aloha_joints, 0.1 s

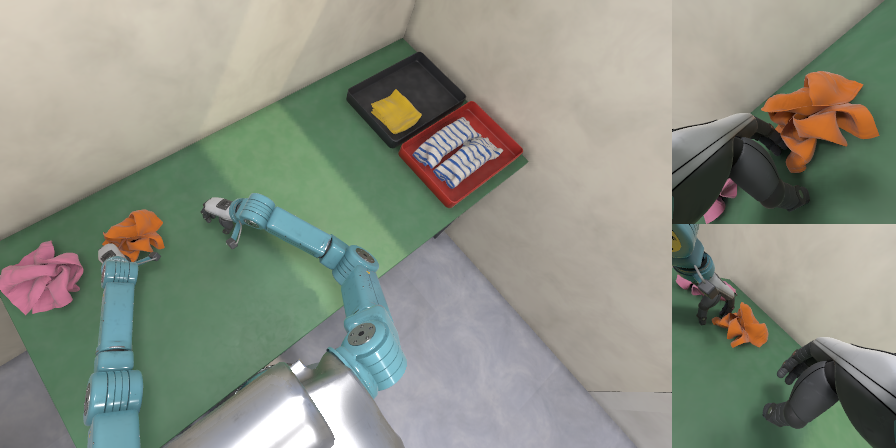R joints 39 32 -30 97 39 -67 20, 571 -197 920, 5 17 -98, 97 22 9, 41, tips 15 19 124, 21 74 125, 4 74 125. L joints 61 -9 -43 28 0 -50 51, 670 68 816, 4 0 -100, -98 -18 -4, 60, tips 15 -9 124, 21 -84 125, 4 -84 125. Torso joints 335. Base. Camera 118 -84 1939, 23 -34 -91, -63 -76 13
[1.068, -0.156, -0.748, 0.489, 0.003, -0.881, 0.893, 0.63, 0.015, -0.009, 0.124, 0.021, -0.084, 0.125, 0.004, -0.084, 0.125, 0.680, 0.557, -0.516, 1.687, 0.679, -1.170, 0.354, 0.42, 0.015, 0.019, 0.124, 0.021, 0.074, 0.125, 0.004, 0.074, 0.125, 0.335, 0.000, 0.000, 0.000]

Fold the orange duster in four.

[1.077, -0.169, -0.749, 0.463, 0.000, -0.870, 0.899, 0.62, 0.015, -0.009, 0.124, 0.021, -0.084, 0.125, 0.004, -0.084, 0.125, 0.681, 0.557, -0.516, 1.687, 0.679, -1.170, 0.354, 0.43, 0.015, 0.019, 0.125, 0.021, 0.074, 0.125, 0.004, 0.075, 0.125, 0.335, 0.000, 0.000, 0.000]
